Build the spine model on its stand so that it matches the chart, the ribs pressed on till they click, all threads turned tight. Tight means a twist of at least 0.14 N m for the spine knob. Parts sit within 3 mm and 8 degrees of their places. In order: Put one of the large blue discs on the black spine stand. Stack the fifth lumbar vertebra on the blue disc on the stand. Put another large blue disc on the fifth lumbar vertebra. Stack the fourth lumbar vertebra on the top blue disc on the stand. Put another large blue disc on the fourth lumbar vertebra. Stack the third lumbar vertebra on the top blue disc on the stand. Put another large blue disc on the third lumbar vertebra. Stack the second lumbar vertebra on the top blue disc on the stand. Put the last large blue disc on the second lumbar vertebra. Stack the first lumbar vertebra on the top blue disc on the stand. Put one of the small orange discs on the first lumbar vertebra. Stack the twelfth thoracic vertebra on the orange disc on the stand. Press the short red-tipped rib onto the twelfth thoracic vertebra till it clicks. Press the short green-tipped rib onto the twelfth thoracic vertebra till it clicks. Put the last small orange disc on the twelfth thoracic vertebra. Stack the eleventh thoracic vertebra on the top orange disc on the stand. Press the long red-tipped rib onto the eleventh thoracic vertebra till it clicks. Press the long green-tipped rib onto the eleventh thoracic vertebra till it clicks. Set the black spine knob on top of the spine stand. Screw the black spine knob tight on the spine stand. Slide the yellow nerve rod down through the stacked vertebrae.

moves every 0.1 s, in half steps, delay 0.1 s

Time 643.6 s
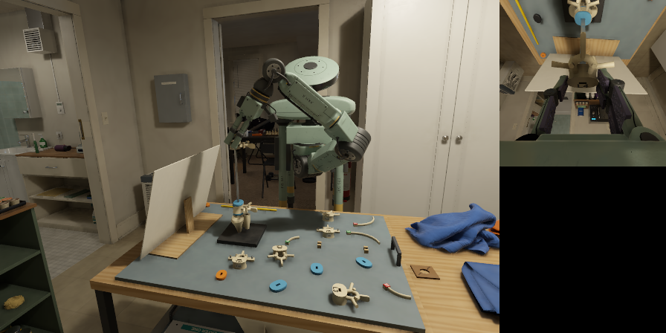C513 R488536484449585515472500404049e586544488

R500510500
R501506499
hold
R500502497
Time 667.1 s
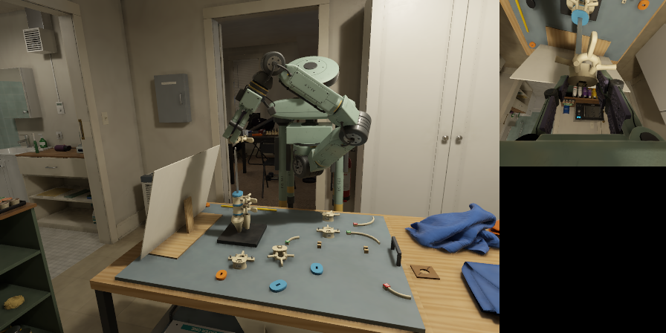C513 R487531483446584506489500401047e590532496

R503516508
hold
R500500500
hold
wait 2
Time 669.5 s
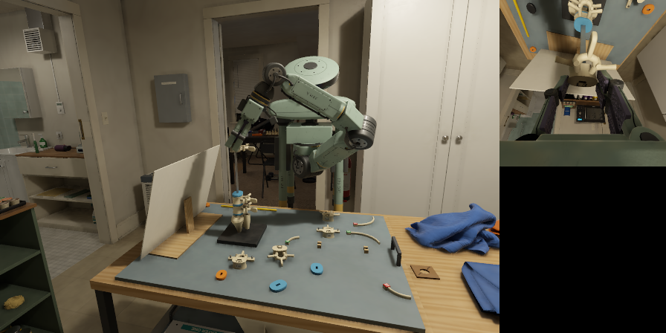C513 R488538484447584507488501401047e595535495

R497502500
R499506501
R500508500
R500506500
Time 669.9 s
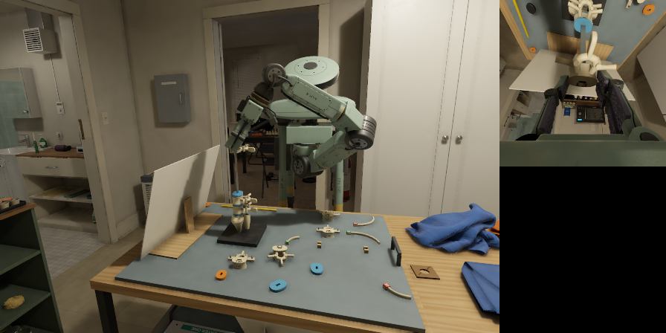C513 R488539484447584507488501401047e595535495

hold
hold
hold
R500518500
R500538500
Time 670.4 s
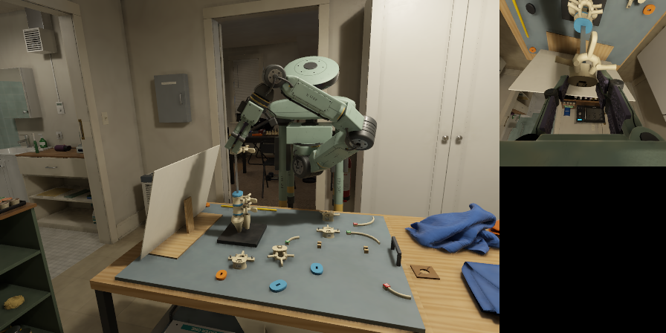C513 R488539484447584507488501401047e595536495

R501562499
R501578499e524542487
R500584500e523548486
R500588500
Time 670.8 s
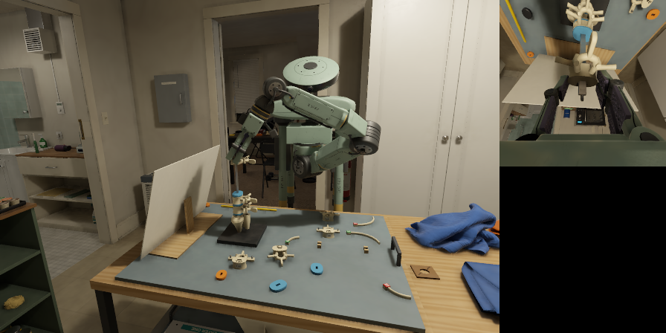C513 R488550484447584507488500401047e599541494

R501584499
R501580499
R500564500
R500544500
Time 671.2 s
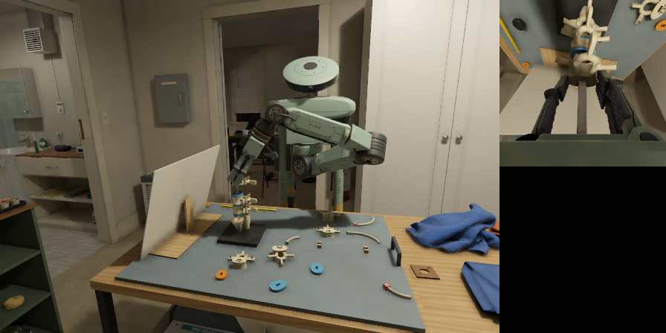C513 R488568484447584507488500401047e604550492

R500522500
R500508500500500500515
hold
hold
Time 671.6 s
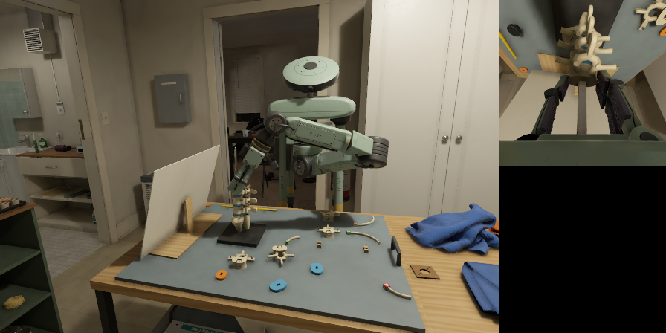C513 R488574484446584507488501401049e605553492

hold
hold
hold
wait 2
R517478497
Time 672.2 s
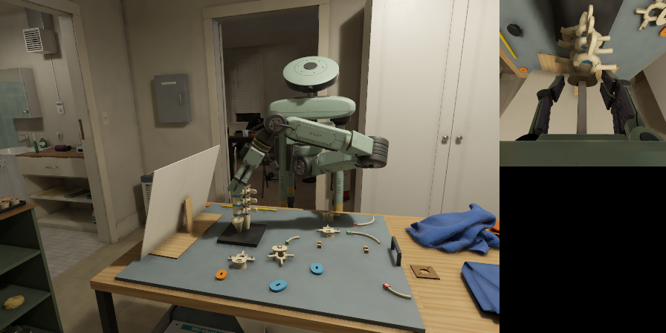C513 R488574484447584507488501401062e605553492

R537460494e518498510
R568462480e542510520
R589488462497502500497e556526526
R595522440494502500500e561548524
